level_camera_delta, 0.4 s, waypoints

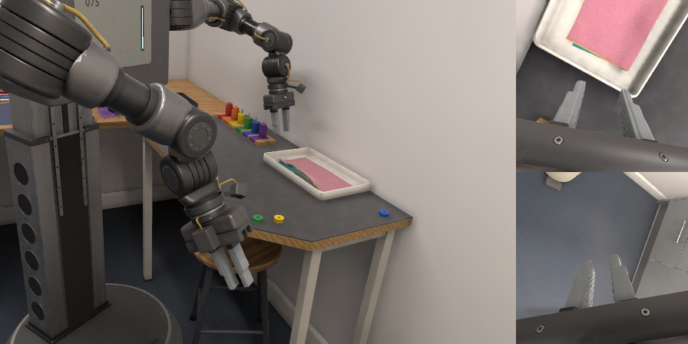R 15 473 623, 48 85 -22, 77 -53 -35, 21. L 126 457 1441, 19 97 -17, -67 0 -74, 42. Base. Camera 563, 4 40 92, 100 -10 0

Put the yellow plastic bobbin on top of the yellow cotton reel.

R500500500 L519511335499523500500 B500500500
